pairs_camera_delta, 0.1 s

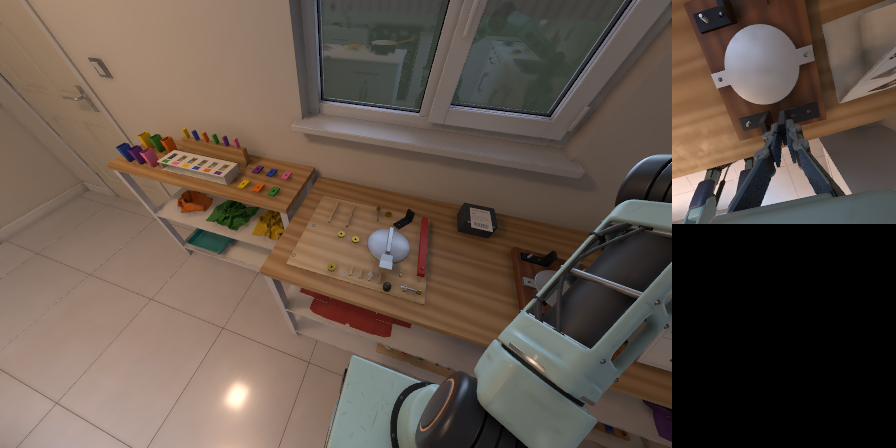R 713 236 568, 0 66 75, 93 28 -24, 9. Base. Camera 730, 0 -66 -75

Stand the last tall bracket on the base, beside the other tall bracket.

position x=-1 y=+3 z=+3 rotation rx=+0.0 ry=+0.0 rz=-0.2 grip=-9 | base forward=+0 left=+0 turn_left=+0.0
